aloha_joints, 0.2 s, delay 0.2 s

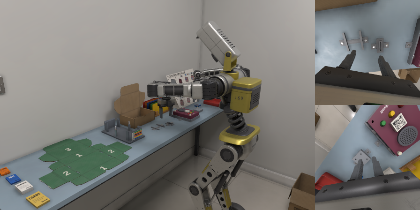R joints 82 62 -91 101 -95 83 -109, 437 -311 105, -1 0 -100, 53 85 0, 27. L joints 84 23 -97 92 -96 81 50, 448 62 83, 0 0 -100, -33 -94 0, 66. Torso joints 397. Base. Camera -586 1396 727, 61 -73 -32, -77 -64 0
[1.467, 0.403, -1.694, 1.602, -1.675, 1.412, 0.875, 0.60, 1.432, 1.089, -1.581, 1.766, -1.653, 1.456, -1.902, 0.24, 0.397, 0.000, 0.000, 0.000]

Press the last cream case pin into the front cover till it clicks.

[1.467, 0.403, -1.694, 1.602, -1.675, 1.412, 0.875, 0.60, 1.358, 1.108, -1.581, 1.558, -1.660, 1.370, -1.912, 0.24, 0.397, 0.000, 0.000, 0.000]
